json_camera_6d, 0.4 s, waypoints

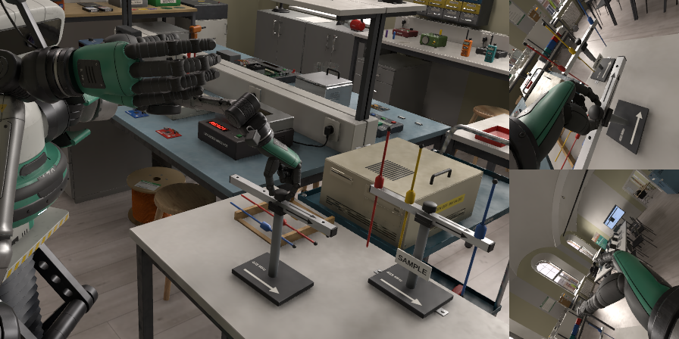R -83 -153 649, 87 -29 40, 48 31 -82, 96, tips 15 -12 123, 21 106 124, 4 106 125, -13 107 122, -28 104 102. L 63 56 1242, -8 90 42, -100 -5 -8, 10, tips 5 -28 124, 26 -62 125, 7 -44 69, -10 -42 62, -21 -40 56. Base. Camera 822, 7 -90 -42
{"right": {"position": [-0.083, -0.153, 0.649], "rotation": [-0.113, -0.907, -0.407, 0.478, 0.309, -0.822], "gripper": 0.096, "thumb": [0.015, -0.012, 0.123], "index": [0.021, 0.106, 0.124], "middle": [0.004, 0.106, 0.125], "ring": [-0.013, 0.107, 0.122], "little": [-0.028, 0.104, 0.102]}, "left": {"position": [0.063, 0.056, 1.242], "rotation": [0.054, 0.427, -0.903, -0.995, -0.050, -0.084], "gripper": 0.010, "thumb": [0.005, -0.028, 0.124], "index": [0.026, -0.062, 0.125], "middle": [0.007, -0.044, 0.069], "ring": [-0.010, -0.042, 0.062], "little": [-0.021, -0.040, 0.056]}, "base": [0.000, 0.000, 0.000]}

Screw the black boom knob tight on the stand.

{"right": {"position": [-0.082, -0.153, 0.650], "rotation": [-0.113, -0.907, -0.406, 0.479, 0.309, -0.822], "gripper": 0.096, "thumb": [0.015, -0.012, 0.123], "index": [0.021, 0.106, 0.124], "middle": [0.004, 0.106, 0.125], "ring": [-0.013, 0.107, 0.122], "little": [-0.028, 0.104, 0.102]}, "left": {"position": [0.064, 0.056, 1.243], "rotation": [0.054, 0.427, -0.903, -0.995, -0.050, -0.083], "gripper": 0.006, "thumb": [-0.003, -0.030, 0.124], "index": [0.034, -0.061, 0.125], "middle": [0.007, -0.044, 0.069], "ring": [-0.010, -0.042, 0.062], "little": [-0.021, -0.040, 0.057]}, "base": [0.000, 0.000, 0.000]}
